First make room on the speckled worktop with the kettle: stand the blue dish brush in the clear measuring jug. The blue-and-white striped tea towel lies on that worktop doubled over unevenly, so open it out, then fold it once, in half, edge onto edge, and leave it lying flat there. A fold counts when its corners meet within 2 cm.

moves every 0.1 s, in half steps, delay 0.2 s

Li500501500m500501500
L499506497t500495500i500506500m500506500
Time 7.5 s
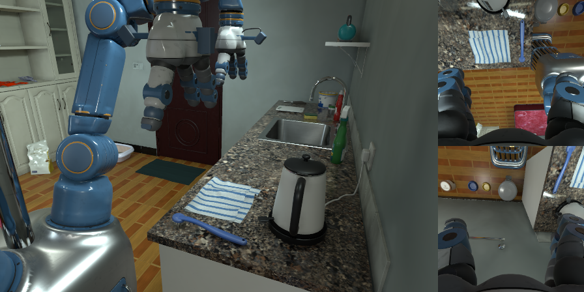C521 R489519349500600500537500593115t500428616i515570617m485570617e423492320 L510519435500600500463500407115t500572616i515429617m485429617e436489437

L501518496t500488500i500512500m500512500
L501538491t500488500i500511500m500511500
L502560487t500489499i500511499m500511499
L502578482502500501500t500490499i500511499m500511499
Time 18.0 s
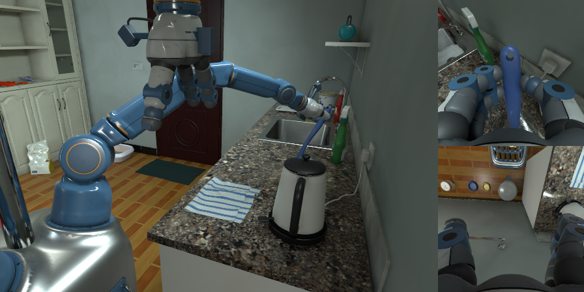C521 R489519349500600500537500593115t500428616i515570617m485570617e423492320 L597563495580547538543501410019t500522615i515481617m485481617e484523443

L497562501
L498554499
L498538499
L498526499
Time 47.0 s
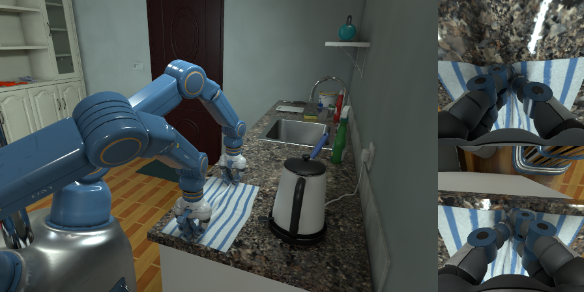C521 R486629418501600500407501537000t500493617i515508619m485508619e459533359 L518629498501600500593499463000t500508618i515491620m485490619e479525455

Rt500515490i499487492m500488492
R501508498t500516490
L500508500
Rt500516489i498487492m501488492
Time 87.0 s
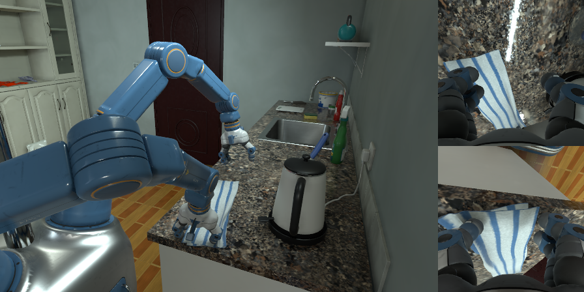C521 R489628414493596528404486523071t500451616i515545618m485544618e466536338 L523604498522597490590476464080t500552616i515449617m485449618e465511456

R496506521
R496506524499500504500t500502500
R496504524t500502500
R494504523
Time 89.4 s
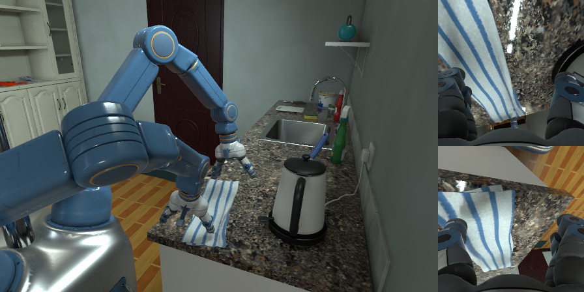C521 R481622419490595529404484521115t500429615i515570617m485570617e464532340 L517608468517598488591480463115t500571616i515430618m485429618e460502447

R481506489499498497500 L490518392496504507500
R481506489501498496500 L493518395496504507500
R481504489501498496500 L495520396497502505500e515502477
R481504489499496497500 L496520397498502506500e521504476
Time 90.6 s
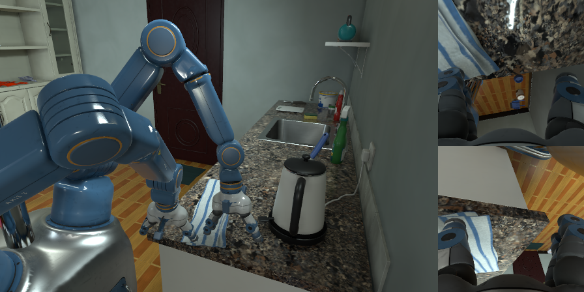C521 R468625412495595529402489516115t500428615i515570617m485571617e459524338 L514620405506598483590488459115t500572616i515429618m485430618e470501425

L501502488
hold
hold
R499504502 L498502499
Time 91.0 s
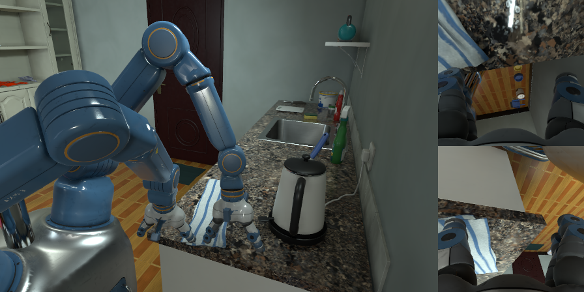C521 R467625411495596529402490516115t500428615i515570617m485571617e458522338 L514621399505598483590488458115t500572616i515430618m485430618e472502421

R499506502 L498508499498498499500
R498510503 L497516501
R498512503 L497520501
R499514502501500498500 L497520501
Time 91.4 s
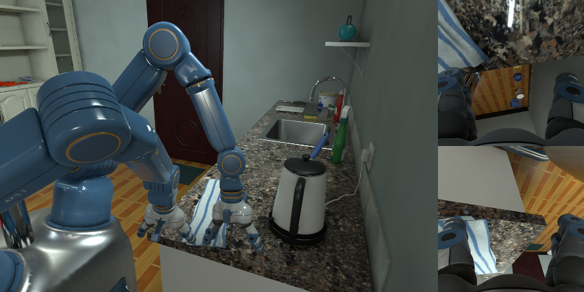C521 R467626411495596529402490516115t500428615i515570617m485571617e459523339 L514622399505598482590488458115t500572616i515430618m485430618e473502421

R499512502 L499516502
R499508502 L499512502
R500506500 L500506500
R498504499
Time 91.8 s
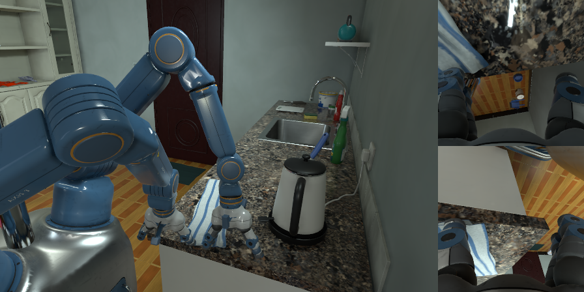C521 R467629412496596529402491516115t500428615i515570617m485571617e459524341 L513626399505598482590488459115t500572616i515429618m485430618e476505421

L500500500
R500504500501500503500t500501501
hold
Rt500502501
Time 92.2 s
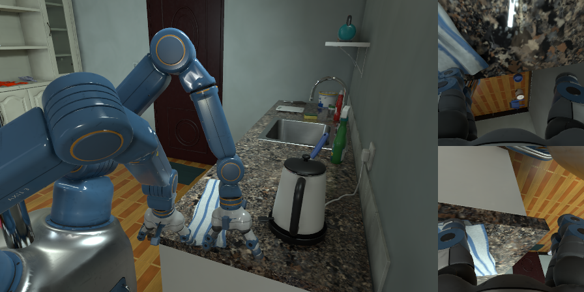C521 R467629412496596529402491516115t500427615i515570617m485571617e459523341 L513627399505598482590488459115t500572616i515429618m485430618e476505421

L500500500
Rt500502501
L503502499500502500500
Rt500503501 L506502499
L508500498
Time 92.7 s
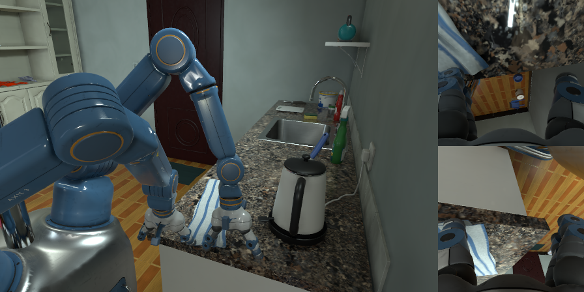C521 R467629412496595529402491516115t500427615i515570617m485571617e459524341 L513627399505598482590488459115t500572616i515429618m485430618e476505421

L511500498
L513500499
Rt500503502 L516500498i500501500
L514500497
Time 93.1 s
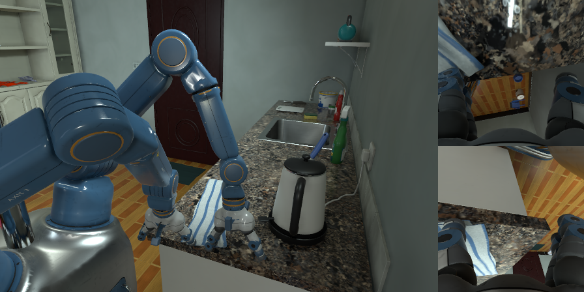C521 R467629412496595529402491516115t500427615i515570617m485571617e459524341 L516627399505598482590488458115t500572616i515429617m485430618e477506421

Rt500504502 L511500498
L507500500
L504500501
hold
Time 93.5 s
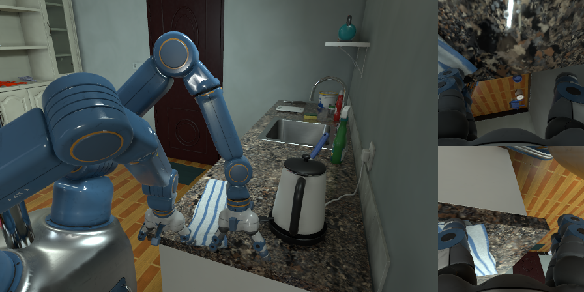C521 R467629412496595529402491516115t500428615i515570617m485571617e459523341 L518627398505598482590488458115t500572616i515429617m485430618e478507420

hold
hold
R497500501t500505501 L499494502i501501500
R497498501499498504500t500505502 L497488501
R497494498t500506502 L494484501
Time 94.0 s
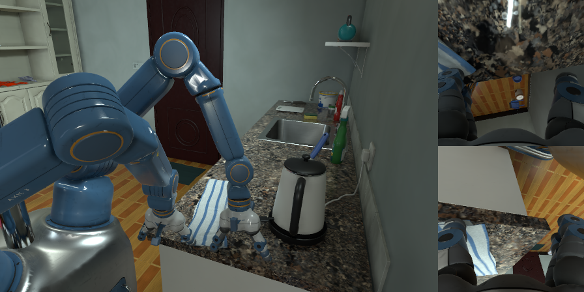C521 R467629412497596529402491516115t500428615i515570617m485571617e459523341 L519627398505598482590488458115t500572616i515429617m485430618e479507420

R497492498499500504500t500505502 L490484501i500499500
R498492496t500504502 L481488504
R499496494t500497499 L472494506
R498500496t500494498 L472500506
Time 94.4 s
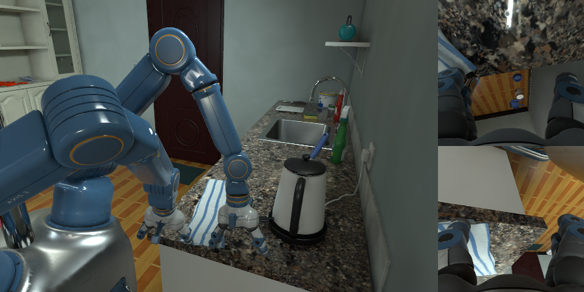C521 R467628412494596529402489516114t500434617i515570617m485571617e459524339 L517624399505598482590488458115t500572616i516430617m485430618e476505420

R498504496t500494498 L478506504
R499508497 L488512504
R500512500 L494514501
R500510500 L500512500
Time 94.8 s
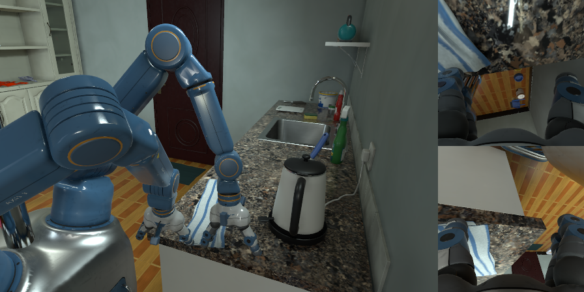C521 R466628411494596529402489516115t500429616i515570617m485571617e459524338 L512625400505598482590488458115t500572616i516429617m485430618e474503421

R500508500 L500510500
R500508500
hold
hold
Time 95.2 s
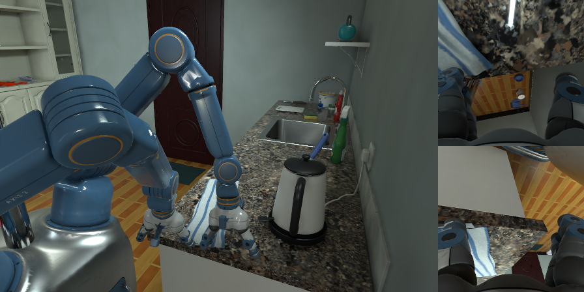C521 R466629411495596529402490516115t500428615i515570617m485571617e459524339 L512627400505598482590488458115t500572616i516429617m485430618e476505421

R500506500499500504500 L502500501
L504500501
L507500500
L510500499
L511500498
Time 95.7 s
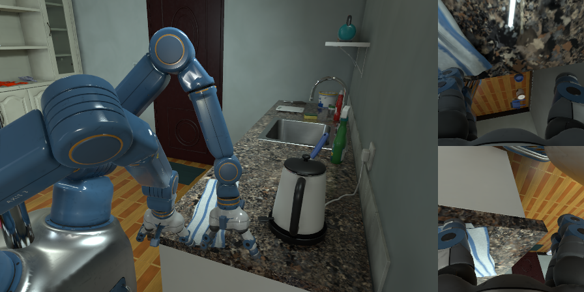C521 R466629411495596529402490515115t500427615i515570617m485571617e459524340 L512627400505598482590488458115t500572616i516429617m485430618e476505421

L514500497
Rt500502501 L514500497
L513502499
L511500498
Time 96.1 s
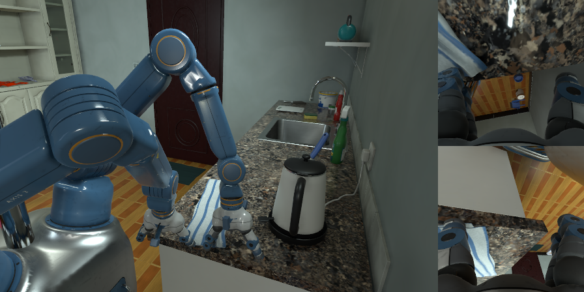C521 R466629411495596529402490515115t500427615i515570617m485571617e459524340 L514627399505598482590488458115t500572616i516429617m485430618e477506421

L508500498
hold
L502500501
Li500501501
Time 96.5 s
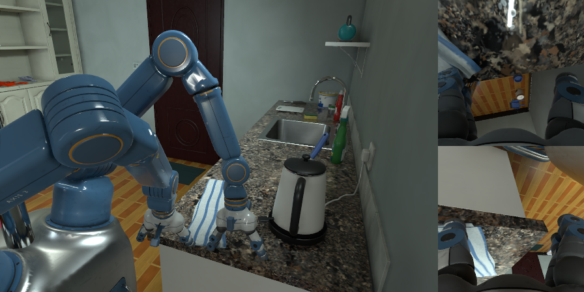C521 R467629411495596529402490516115t500428615i515570617m485571617e459524340 L516627399505598482590488458115t500572616i515429617m485430618e478506420

Rt500502501 Li500502501
hold
R498502499
R499496497499502504500
R499488497
R498482499 L500502500
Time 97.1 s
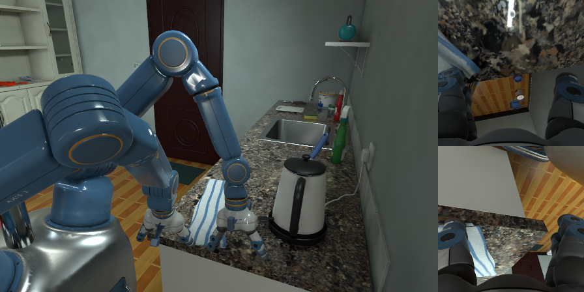C521 R467629411495596529402490516115t500428615i515570617m485571617e459524340 L517627399505598482590488458115t500572616i515430618m485430618e478506420

R498476499t500499500 L501502503i500501500
R498474499 L501500506
R501474503 L501500510500500500500
R502476504 L501500513
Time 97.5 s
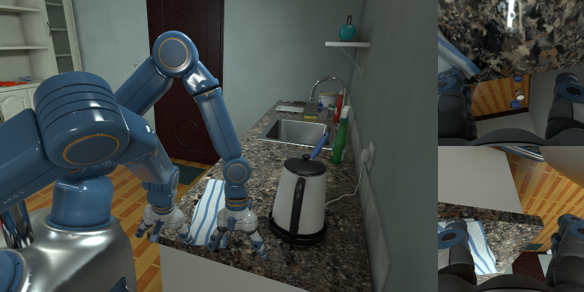C521 R466625410494596529402489516115t500429616i515570617m485571617e459523337 L517627399505598482590488458115t500572616i515430617m485430618e478507420

R503480507 L501500513
R503482507 L501500510
R503486507 L501496506i501499500
R503490507 L501492503
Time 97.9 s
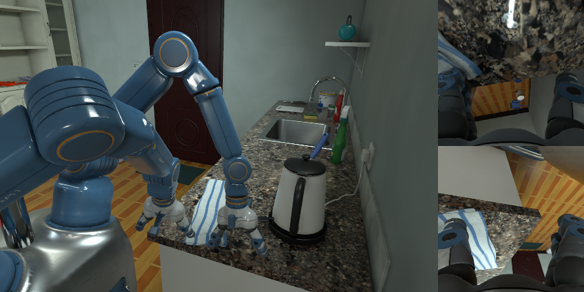C521 R467620411494596529402488516115t500428616i515570617m485571617e458521335 L517627401505598482590488458115t500572616i515431618m485430618e478507422

R501492506 L497484501
R499494504 L494474501
R499496504 L497464501
R501498503 L500460500
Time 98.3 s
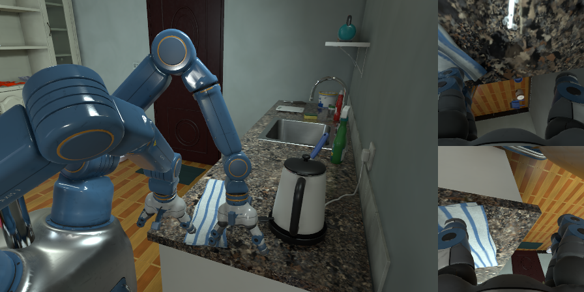C521 R467618412493596529402488516115t500428616i515570617m485571617e457520335 L517626402505598482590488458115t500572616i516429617m485430618e476505422

L501466498
R501500503 L503474499
L503484499
hold
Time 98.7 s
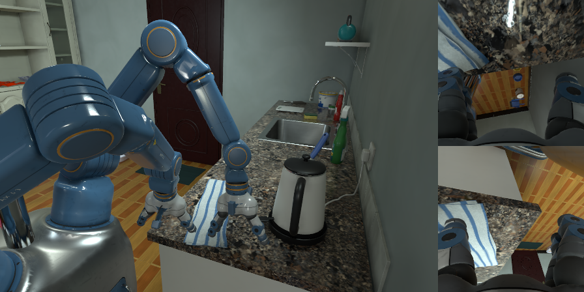C521 R468617413494596529402488516115t500428616i515570617m485571617e457520336 L517617402505598482590488458115t500572616i516429617m485430618e471501422

hold
hold
L497498515500498500500
L492496533
L487494559503498499500
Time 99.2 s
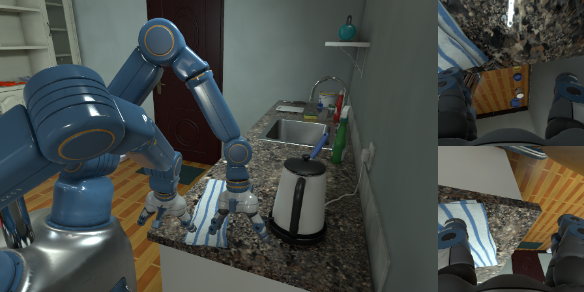C521 R468618413494596529402488516115t500428616i515570617m485571617e457521336 L517616402505598482590488458115t500572616i516429617m485430618e470500423

L484492578503496499500
L482490592503496499500
L484492600504496498500
L491496604506494499500
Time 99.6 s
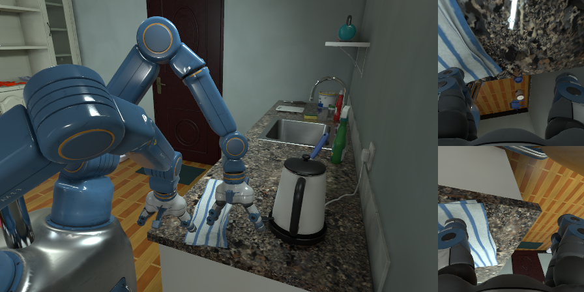C521 R468618413494596529402488516115t500428616i515570617m485571617e457521336 L515615414506598484591488460115t500572616i516429617m485430618e466499428

L499500607507492497500
L502504609507492497500
L504504610507492497500
L506506610507494497500
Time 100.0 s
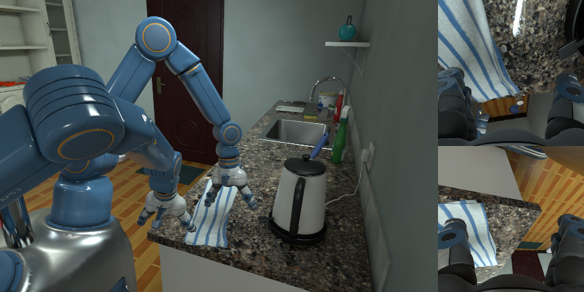C521 R468618413494596529402488516115t500428616i515570617m485571617e457521336 L513614433507599487592488463115t500572616i516429617m485430618e462499436

L512510609506494499500e514526536
L517514608506494499500
L522518608
L524518605504496498500
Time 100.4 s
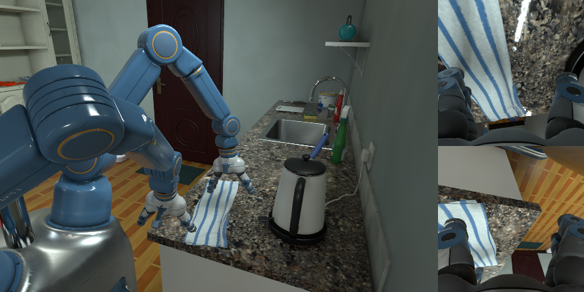C521 R468618413494596529402488516115t500428616i515570617m485571617e457520336 L514615457510599492594488467115t500572616i516429617m485430618e464503443

L525518600504496498500
L520522585504496498500
L516528566
L510532540
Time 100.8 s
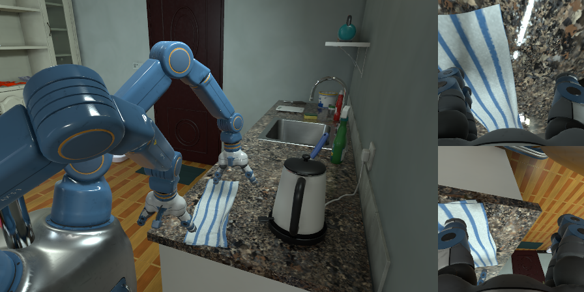C521 R468618413494596529402488516115t500428616i515570617m485571617e457520336 L519619481511599495595488470115t500572616i516429617m485430618e470512450

L503532517
L501524506
L501514503
L501506503
